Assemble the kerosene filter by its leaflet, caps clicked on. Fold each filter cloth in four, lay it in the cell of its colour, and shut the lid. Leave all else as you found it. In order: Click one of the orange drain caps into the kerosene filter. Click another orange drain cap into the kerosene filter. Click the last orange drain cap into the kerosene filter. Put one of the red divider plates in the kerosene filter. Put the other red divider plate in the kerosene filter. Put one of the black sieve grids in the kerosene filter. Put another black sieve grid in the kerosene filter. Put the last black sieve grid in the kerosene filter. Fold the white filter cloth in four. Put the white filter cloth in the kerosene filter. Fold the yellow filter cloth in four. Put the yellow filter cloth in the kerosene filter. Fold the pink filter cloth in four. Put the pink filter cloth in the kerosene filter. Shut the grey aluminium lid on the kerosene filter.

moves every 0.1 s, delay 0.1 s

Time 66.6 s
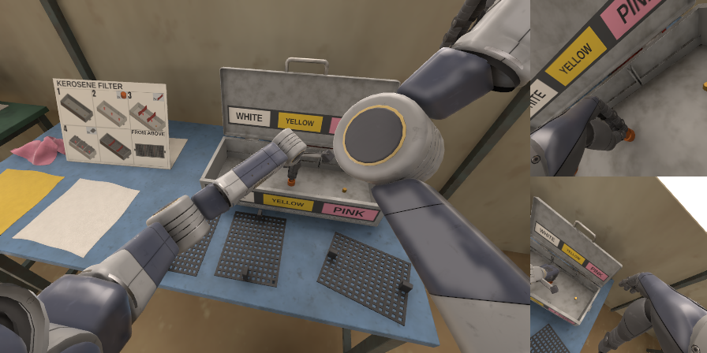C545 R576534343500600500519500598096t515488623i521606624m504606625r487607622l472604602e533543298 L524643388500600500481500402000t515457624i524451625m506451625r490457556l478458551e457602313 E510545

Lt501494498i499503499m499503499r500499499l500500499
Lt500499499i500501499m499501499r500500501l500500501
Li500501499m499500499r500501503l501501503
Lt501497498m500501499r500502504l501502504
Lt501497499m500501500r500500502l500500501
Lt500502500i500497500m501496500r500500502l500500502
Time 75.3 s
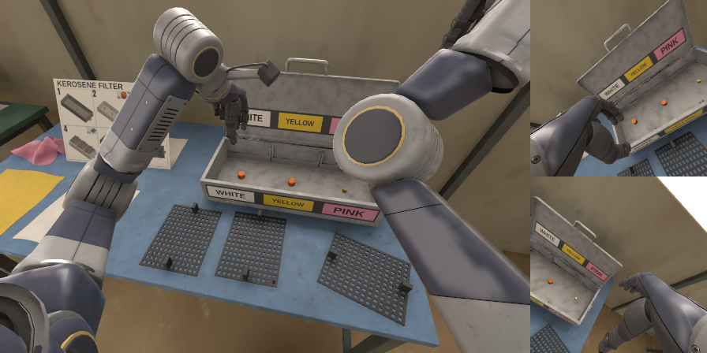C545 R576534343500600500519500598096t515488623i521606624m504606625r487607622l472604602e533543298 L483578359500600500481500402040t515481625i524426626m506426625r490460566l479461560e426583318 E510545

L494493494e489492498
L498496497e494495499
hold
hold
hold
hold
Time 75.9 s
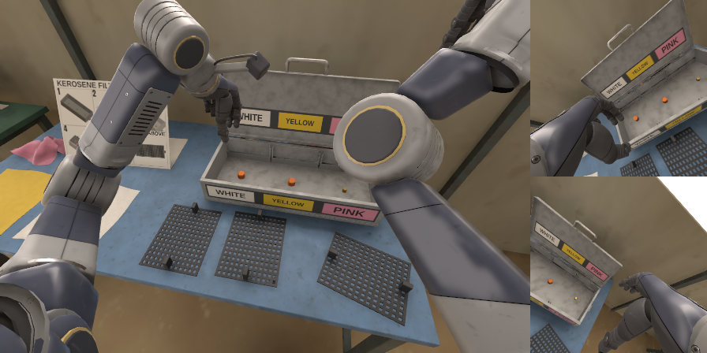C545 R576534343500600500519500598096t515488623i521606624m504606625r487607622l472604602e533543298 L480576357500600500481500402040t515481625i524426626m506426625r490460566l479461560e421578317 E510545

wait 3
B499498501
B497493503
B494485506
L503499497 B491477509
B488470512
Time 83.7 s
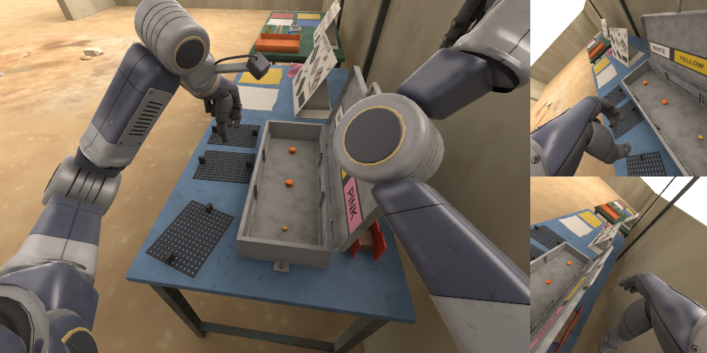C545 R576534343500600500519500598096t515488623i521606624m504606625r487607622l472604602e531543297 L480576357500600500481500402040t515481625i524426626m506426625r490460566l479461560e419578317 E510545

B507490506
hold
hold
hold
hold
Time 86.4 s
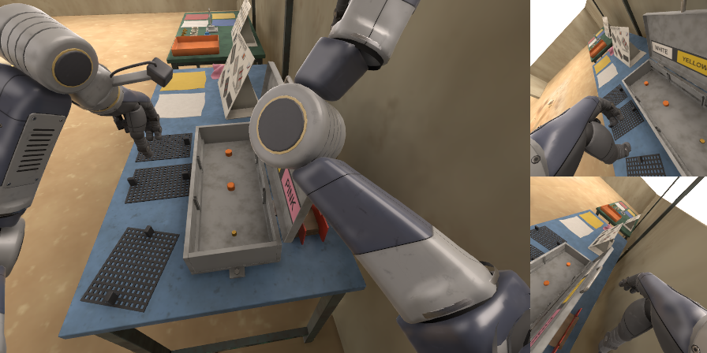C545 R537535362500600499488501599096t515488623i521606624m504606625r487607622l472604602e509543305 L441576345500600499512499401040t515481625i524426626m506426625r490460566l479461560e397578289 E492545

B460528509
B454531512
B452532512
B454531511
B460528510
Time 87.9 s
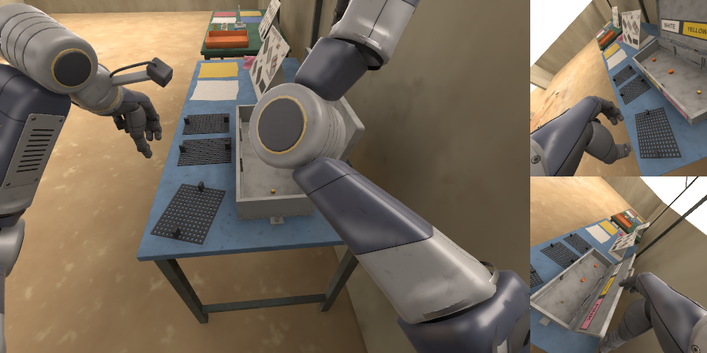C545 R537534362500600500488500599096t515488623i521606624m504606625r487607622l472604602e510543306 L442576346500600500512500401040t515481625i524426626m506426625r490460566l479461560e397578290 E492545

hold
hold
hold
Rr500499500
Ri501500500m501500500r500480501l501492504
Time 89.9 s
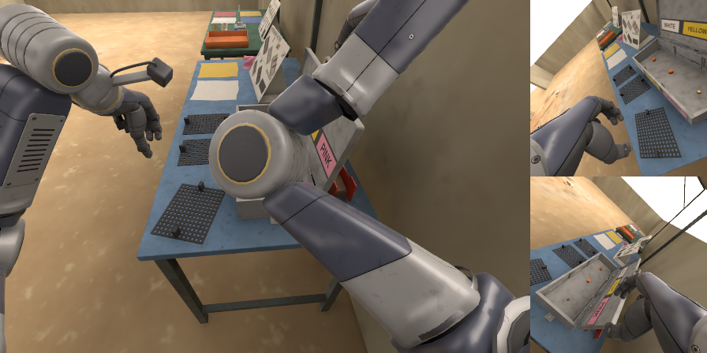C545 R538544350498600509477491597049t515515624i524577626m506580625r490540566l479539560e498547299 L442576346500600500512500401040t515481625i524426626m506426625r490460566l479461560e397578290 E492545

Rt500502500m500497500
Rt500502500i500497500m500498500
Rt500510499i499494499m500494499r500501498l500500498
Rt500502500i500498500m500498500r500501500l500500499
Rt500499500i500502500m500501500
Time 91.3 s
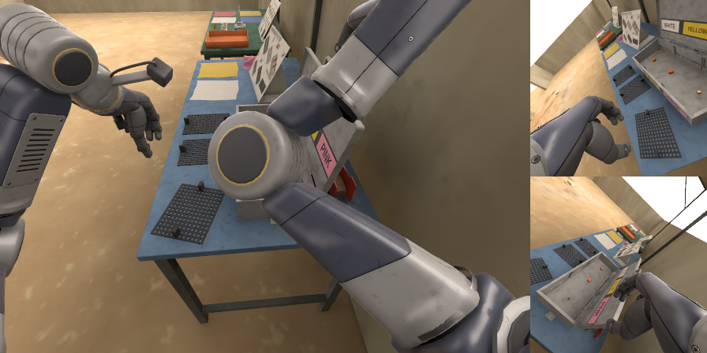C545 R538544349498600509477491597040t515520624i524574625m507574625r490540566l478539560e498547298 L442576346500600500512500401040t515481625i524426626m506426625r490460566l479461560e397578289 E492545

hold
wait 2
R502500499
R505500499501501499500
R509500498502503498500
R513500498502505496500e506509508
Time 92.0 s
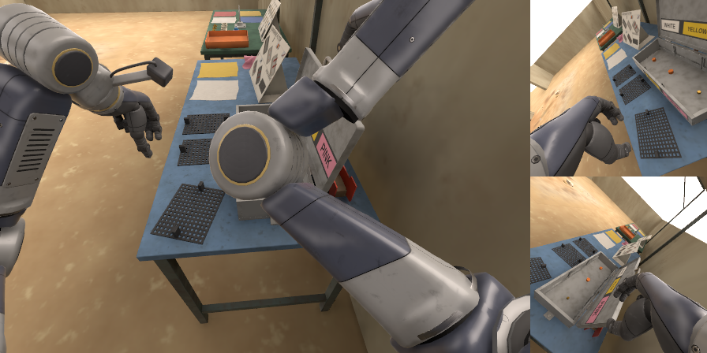C545 R539544349500600510478491597040t515520624i524574625m507574625r490540566l478539560e498547298 L442576346500600500512500401040t515481625i524426626m506426625r490460566l479461560e397578289 E492545

R517500497503506494500e508514511
R520500497504507493500e509517512
R522499496505508492500e511520513
R524498494505509490500e515522515
R526498492505509488500e516525515
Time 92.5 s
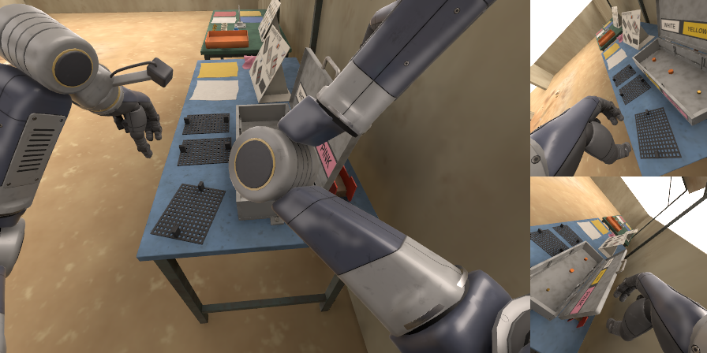C545 R549544348514598515489486598040t515520624i524574625m507574625r490540566l478539560e502555304 L442576346500600500512500401040t515481625i524426626m506426625r490460566l479461560e397578289 E492545

R526499491506510486500e518527515
R525499490506510484500e520531513
R523498489506509483500e524533513
R520499487506508481500e530536512
R517501487504506479500e533539510
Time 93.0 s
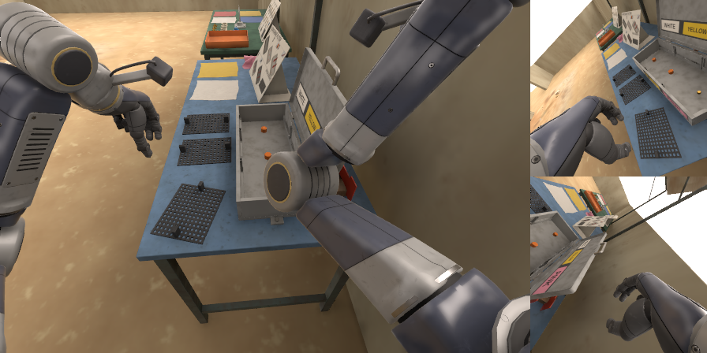C545 R564543343545587521501476597040t515520624i524574625m507574625r490540566l478539560e513570311 L442576346500600500512500401040t515481625i524426626m506426625r490460566l479461560e397578290 E492545

R512503492501502475500e535539506
R503508501496494469500e537542501
R492517514486483463500e539544496
R482529526476473458500e540543491
R476543532469467458500e538541486
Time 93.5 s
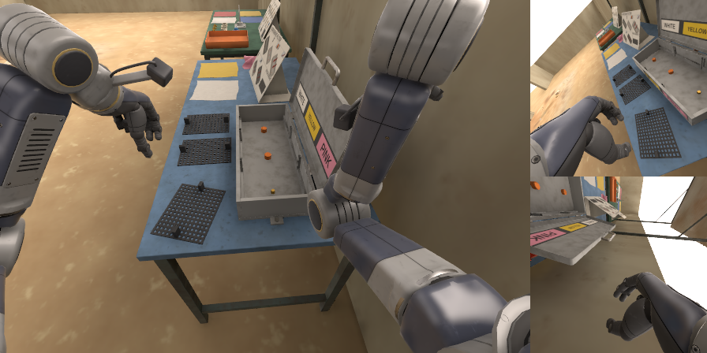C545 R566547345583550524476494597040t515520624i524574625m507574625r490540566l478539560e533592313 L442576346500600500512500401040t515481625i524426626m506426625r490460566l479461560e397578290 E492545

R473556532464464460500e535538482
R473568526462461463500e533536478
R475577518463461470500e533534475
R482580508467465480500e535528474
R498588500469477493500i505524506e539527471
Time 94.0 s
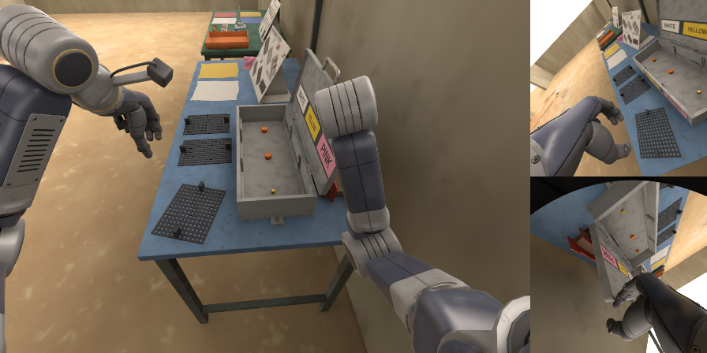C545 R551575362576516563447571545022t515520624i520541613m506572624r490540566l478539560e553611305 L442576346500600500512500401040t515481625i524426626m506426625r490460566l479461560e398579291 E492545

R505503504500500500500t500503500i504538516m500499500 L505501504
Ri506545517m500498500
Rt500502500i507549516
Ri507550513
Ri509560510
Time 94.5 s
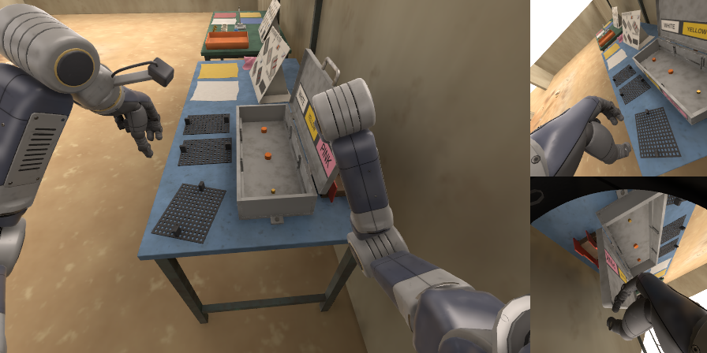C545 R551574363574515565448574542020t515522624i520542613m506572625r490540566l478539560e555611305 L442576347500600500512500401040t515481625i524426626m506426625r490460566l479461560e398579291 E492545

Ri508560510
R502510504
R499510503i508560509
R493511502498500502500i507558508
R485511499i507559507
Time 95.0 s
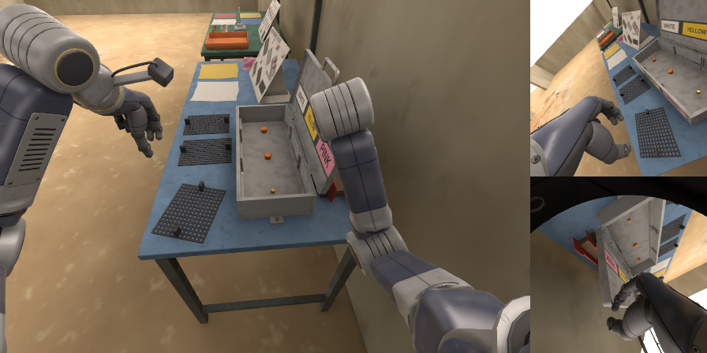C545 R550574362575515565448574543021t515522624i521543617m506572625r490540566l478539560e554611305 L442576347500600500512500401040t515481625i524426626m506426625r490460566l479461560e397579291 E492545

R476514495i507560507e483507494
R473519491e475513488
R475529488e480520481
R480540484
R485547481i509571512
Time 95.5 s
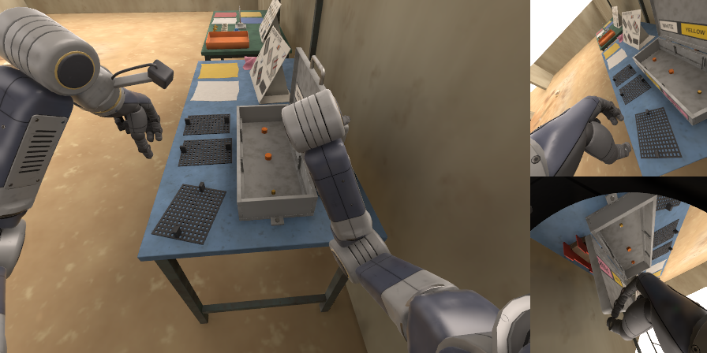C545 R539579359574516565447574541025t514520624i521549622m506572625r490540566l478539560e547613302 L442577346500600500512500401040t515481625i524426626m506426625r490460566l479461560e398579290 E492545

R489529486i501505499
R490525486500502503500i497477500
R491525485499502505500i497475500
R496526484498503507500
R501526483497505509500i499495500
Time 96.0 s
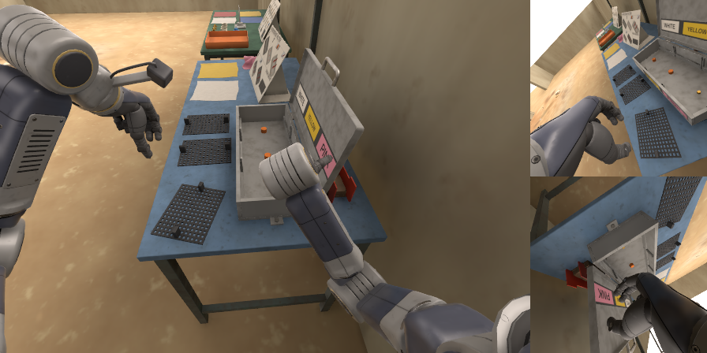C545 R532597350574521563444572541036t515522624i524575625m506572625r490540566l478539560e545625289 L442576346500600500512500401040t515481625i524426626m506426625r490460566l479461560e397579289 E492545

R504526483497506510500
R504527483496505511500
R504527482496505511500i500499500
R504526482496505510500
R504525483496505510500
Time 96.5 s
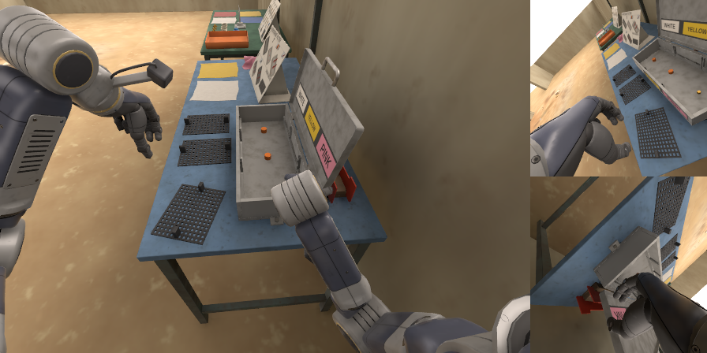C545 R533613341574540554435563543035t515522624i524572626m506572625r490540566l478539560e546632276 L441576346500600500512500401040t515481625i524426626m506426625r490460566l479461560e397579289 E492545

R504525484497505510500
R503522486497504508500
R503517488497503507500
R502512491498503505500
R501508494499502503500
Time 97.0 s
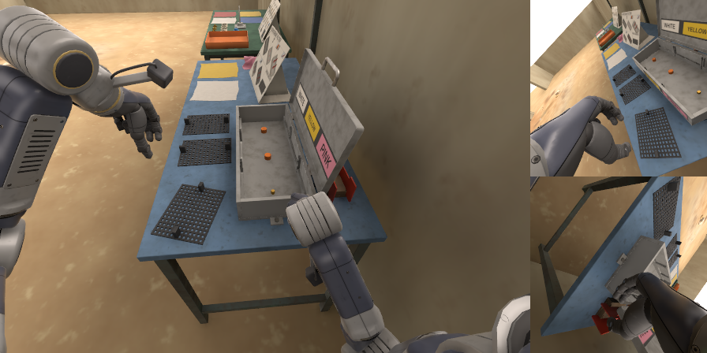C545 R534625333571554546429555545034t515522624i524571625m506572625r490540566l478539560e548637263 L441576346500600500512500401040t515481625i524426626m506426625r490460566l479461560e397579290 E492545

hold
R501500499
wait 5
R500500500
hold
hold
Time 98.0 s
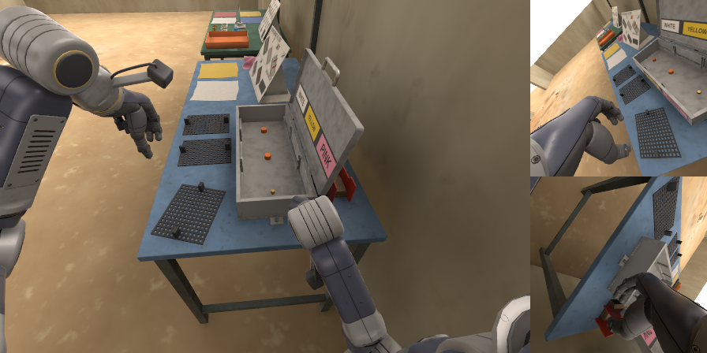C545 R535626333570555545429554545034t515522624i524571625m506572625r490540566l478539560e549637260 L441576346500600500512500401040t515481625i524426626m506426625r490460566l479461560e397579289 E492545

hold
hold
R500500499e507499506
Re513498510
Re515497511
Re516496511
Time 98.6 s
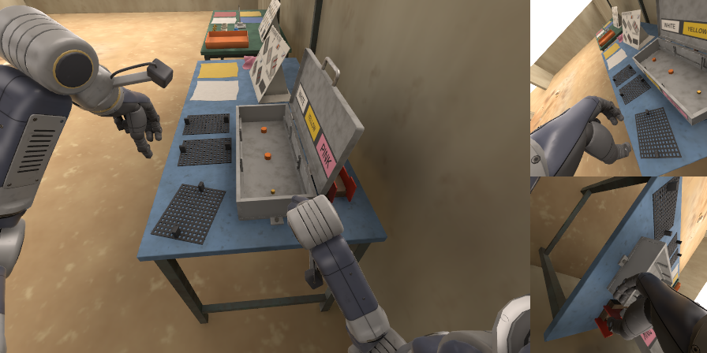C545 R534626333570555545429554546034t515522624i524571625m506572625r490540566l478539560e552637262 L441576346500600500512500401040t515481625i524426626m506426625r490460566l479461560e397579290 E492545

R500499499e517495513 L501499499
Re519494514
Re521492515
Re522490516
Re523488518
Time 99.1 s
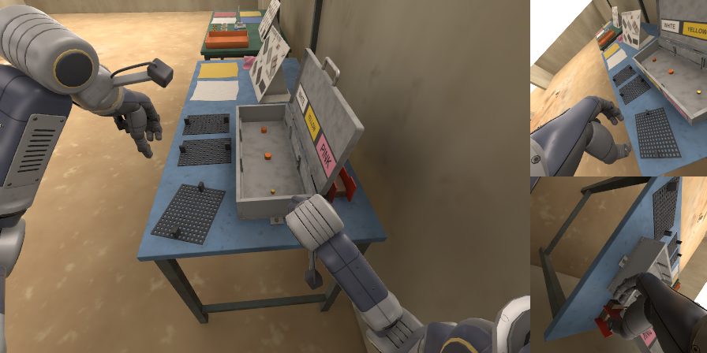C545 R534626333571555545429554546034t515522624i524571625m506572625r490540566l478539560e561634269 L442576346500600500512500401040t515481625i524426626m506426625r490460566l479461560e397579290 E492545

Re525486519
Re525483520
Re525480521
R500500499e520483517
Re510491508
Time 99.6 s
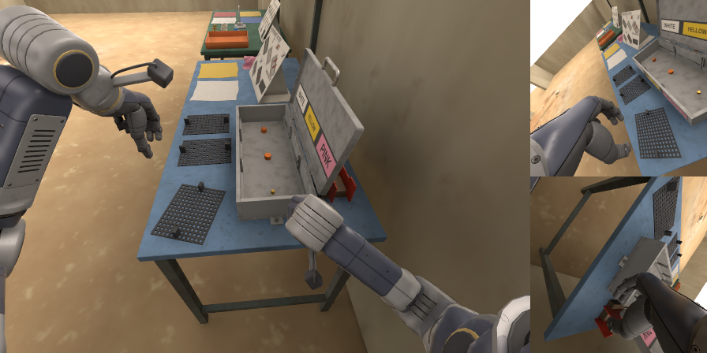C545 R534626333571555545429554546034t515522624i524571625m506572625r490540566l478539560e575625279 L442576346500600500512500401040t515481625i524426626m506426625r490460566l479461560e397579289 E492545

hold
hold
R501499498500500501500
R503499498499501503500
R506498497498502505500
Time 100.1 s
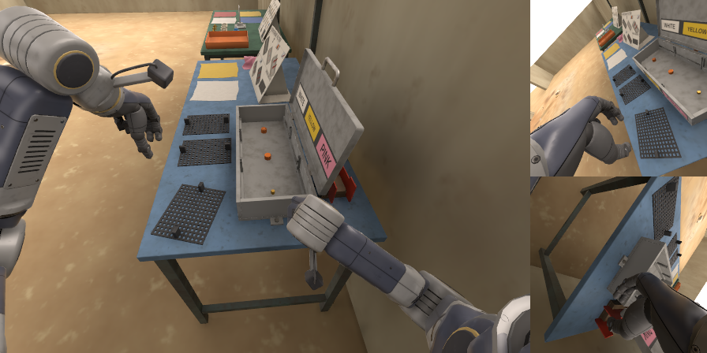C545 R535626332570556544429553546034t515522624i524571625m506572625r490540566l478539560e577623281 L442576346500600500512500401040t515481625i524426626m506426625r490460566l479461560e397579289 E492545

R508498496498503507500
R510498495497505510500
R512497494496506512500
R514497493495506512500
R514497493495506512500
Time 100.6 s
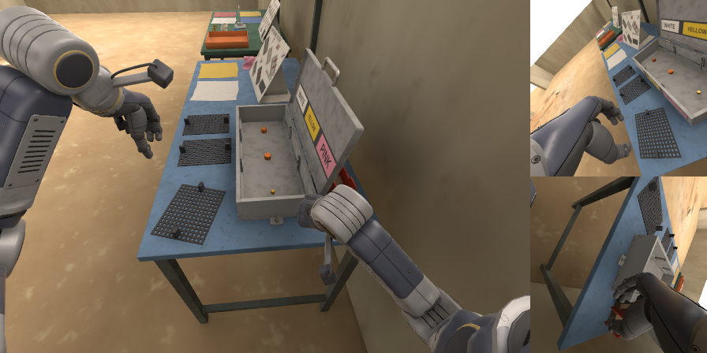C545 R539626330562570535424543549034t515522624i524571625m506572625r490540566l478539560e578626275 L442576346500600500512500401040t515481625i524426626m506426625r490460566l479461560e397579289 E492545

R514498493496507513500
R514498494496507513500
R514497495495506513500
R515497496495506513500
R516497498496506513500
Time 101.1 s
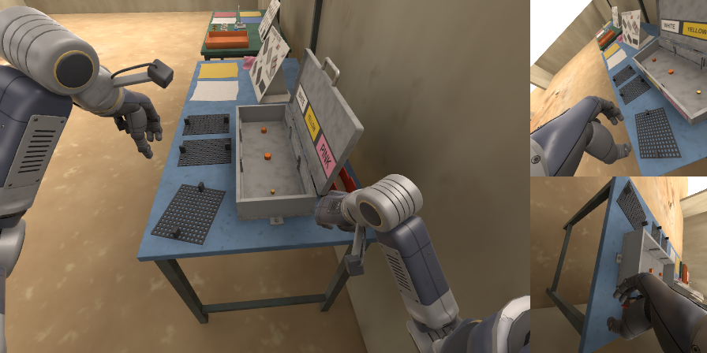C545 R546625326546586522421528555034t515522624i524571625m506572625r490540566l478539560e578629266 L442576346500600500512500401040t515481625i524426626m506426625r490460566l479461560e397579290 E492545

R517497501496506512500
R517497504495507512500
R517497505495507513500
R517497505495506513500
R517497505496506512500
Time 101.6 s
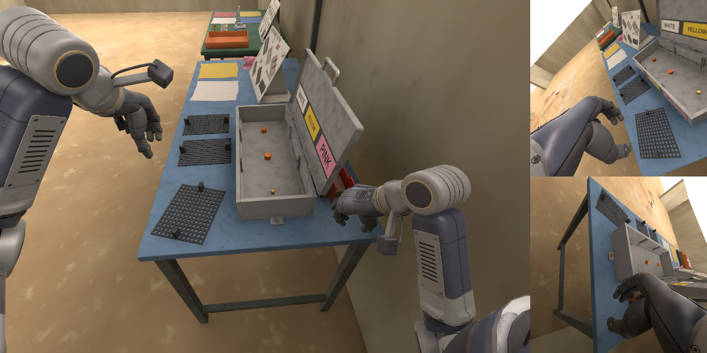C545 R555624327525596510424513563034t515522624i524571625m506572625r490540566l478539560e578630263 L442576346500600500512500401040t515481625i524426626m506426625r490460566l479461560e397579289 E492545

R517497505496506512500e512496499
R516497505496506512500e516494498
R514497504496505510500e513494497
R511498503497504508500e509495498
R507499501498503506500e508496497
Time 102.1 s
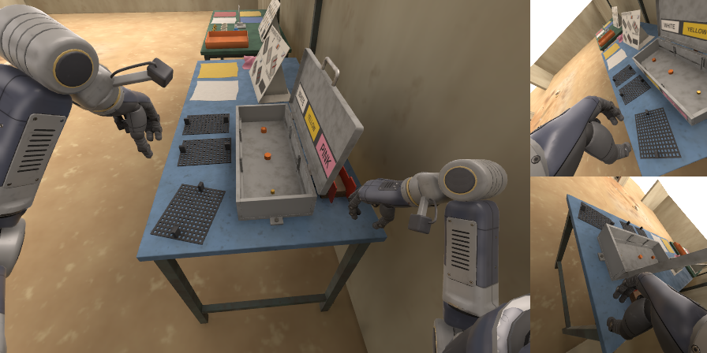C545 R562623330504600501429502570034t515522624i524571625m506572625r490540566l478539560e584628262 L441576346500600500512500401040t515481625i524426626m506426625r490460566l479461560e397579290 E492545

R504499500499502503500e507497498
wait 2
R500500499500500500500
hold
B501500501
B507498500
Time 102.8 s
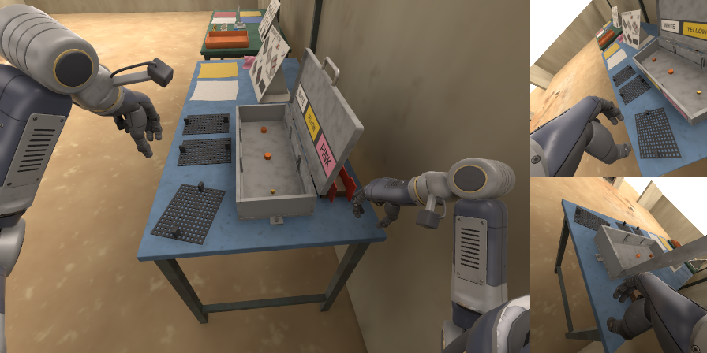C545 R564623330500600500431500572034t515522624i524571625m506572625r490540566l478539560e586626261 L441576346500600500512500401040t515481625i524426626m506426625r490460566l479461560e397578290 E492545

B518495500
B530492500
B540490500
B546488499
R500500501 B549487499
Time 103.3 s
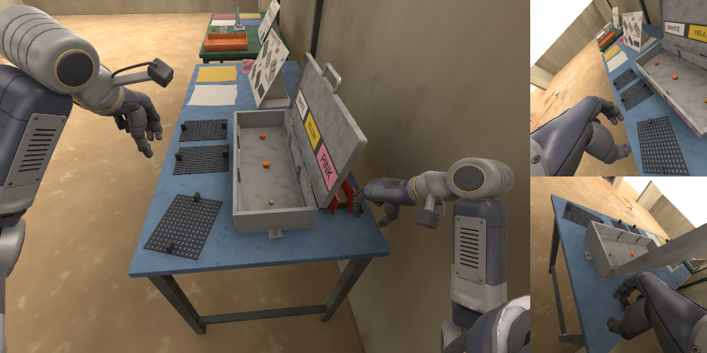C545 R564623331500600500431500572034t515522624i524571625m506572625r490540566l478539560e586626259 L441576347500600500512500401040t515481625i524426626m506426625r490460566l479461560e397579288 E492545

B548488500
B544489500
B536491500
B526493500
B514496500
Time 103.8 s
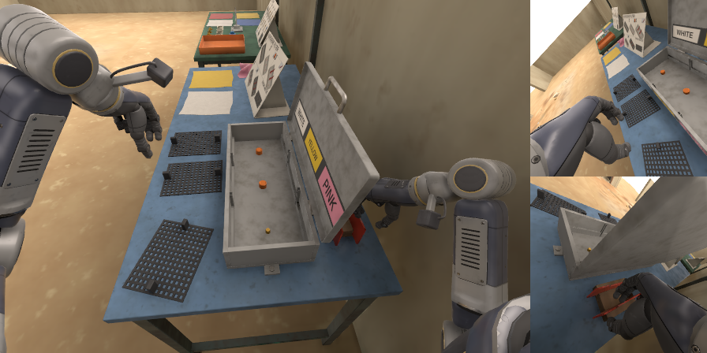C545 R564623329500600500431500572034t515522624i524571625m506572625r490540566l478539560e586626258 L442576345500600499512499401040t515481625i524426626m506426625r490460566l479461560e397578287 E492545

hold
hold
hold
hold
hold
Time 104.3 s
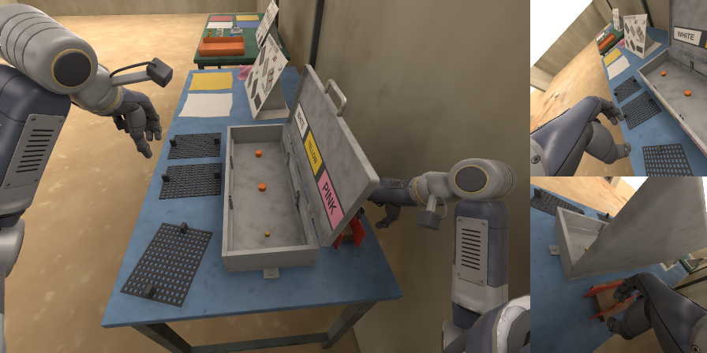C545 R564622330500600500431500572034t515522624i524571625m506572625r490540566l478539560e586627262 L441576346500600500512500401040t515481625i524426626m506426625r490460566l479461560e397578290 E492545

hold
hold
hold
R499499502t500497500i500503500m500503500
R499500509500499500500
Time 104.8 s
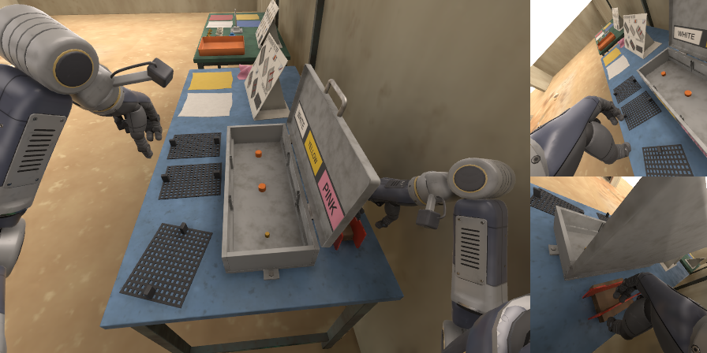C545 R564622330500600500431500572035t515522624i524571625m506572625r490540566l478539560e586626261 L442576346500600500512500401040t515481625i524426626m506426625r490460566l479461560e397578290 E492545

R499502518500497500500m500502500
R498502526500496500500 L500500500
R497502534500495500500
R496502539501495500500
R497502536501495500500
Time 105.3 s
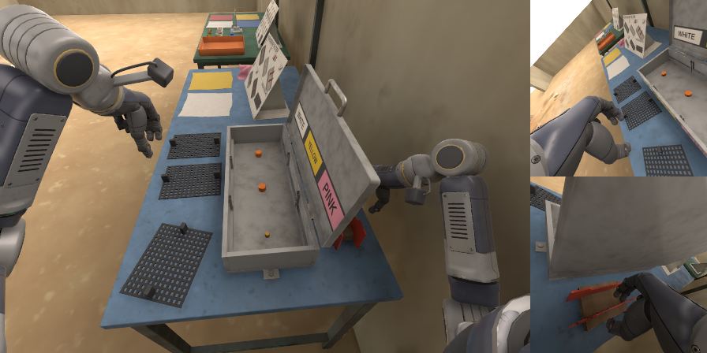C545 R563624344500600499426500567040t515519624i524574626m506574625r490540566l478539560e589622269 L442576346500600500512500401040t515481625i524426626m506426625r490460566l479461560e397578290 E492545

R498502529501496500500
R498501520501498500500
R499500511501499500500
R499499504
hold
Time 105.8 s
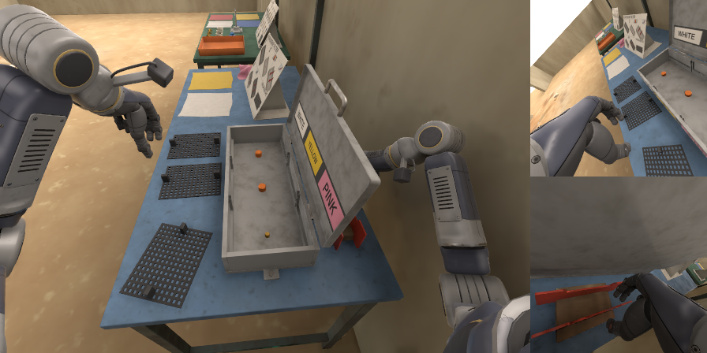C545 R562625357500600500423500563040t515519624i524574626m506574625r490540566l478539560e590616279 L442576346500600500512500401040t515481625i524426626m506426625r490460566l479461560e397578289 E492545

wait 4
R500500498
hold
hold
hold
R499499502500499500500
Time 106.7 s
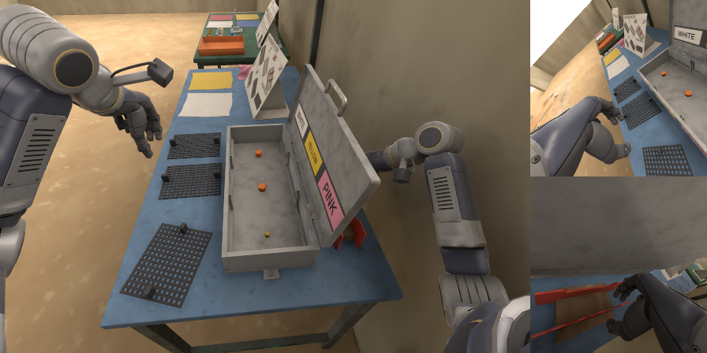C545 R562625357500600500423500563040t515519624i524574626m506574625r490540566l478539560e590616279 L442576346500600500512500401040t515481625i524426626m506426625r490460566l479461560e397578290 E492545

R499499507
R498499515500499500500
R497499523500498500500
R496499531500497500500e499480524
R495499537500497500500e497476528
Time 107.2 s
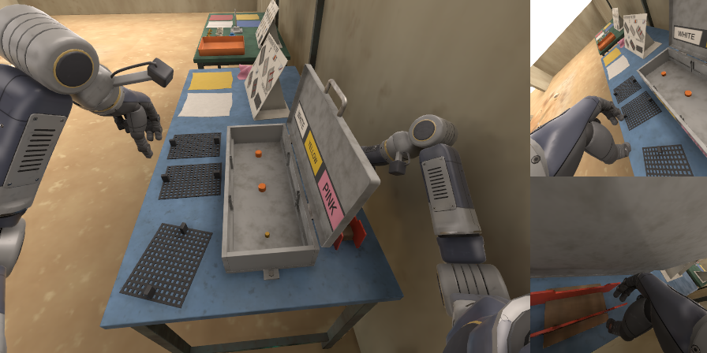C545 R562625363500600500421500561040t515519624i524574626m506574625r490540566l478539560e590612284 L442576346500600500512500401040t515481625i524426626m506426625r490460566l479461560e397578290 E492545

R495500540501497499500
R494501540501497499500
R493503539501497500500
R492507538501498500500
R491513531
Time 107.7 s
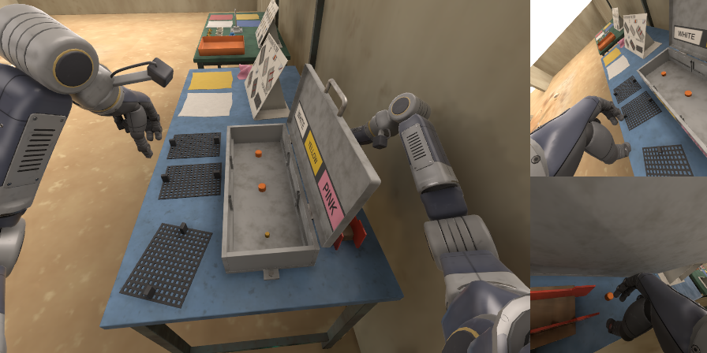C545 R559626385500600499417501556040t515519624i524574626m506574625r490540566l478539560e585598300 L442576346500600500512500401040t515481625i524426626m506426625r490460566l479461560e397578289 E492545

R490519523
R491522513
R492521504501500500500
R494516500
R496509499
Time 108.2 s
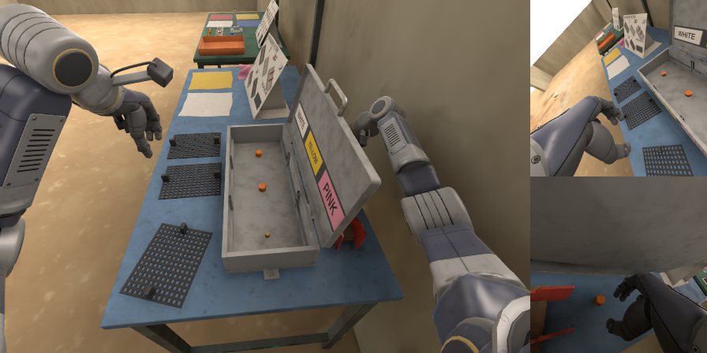C545 R555636396500600500417500556040t515519624i524574626m506574625r490540566l478539560e577593308 L442576346500600500512500401040t515481625i524426626m506426625r490460566l479461560e397578289 E492545

R499504498
hold
hold
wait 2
R498500499
R497502499
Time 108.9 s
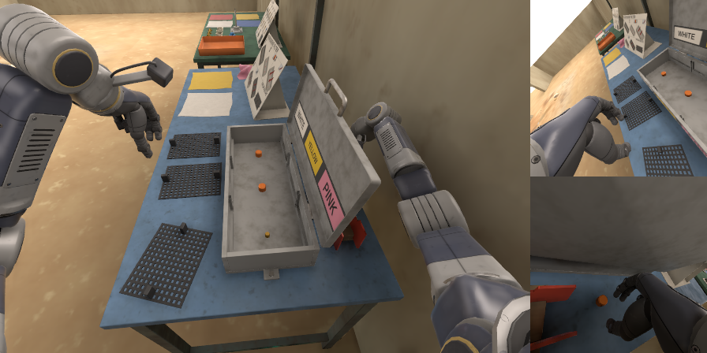C545 R554639396500600500417500556040t515519624i524574626m506574625r490540566l478539560e576594308 L442576346500600500512500401040t515481625i524426626m506426625r490460566l479461560e397578289 E492545

R495505499
R493508498
R490512499
R489514499
R490516498
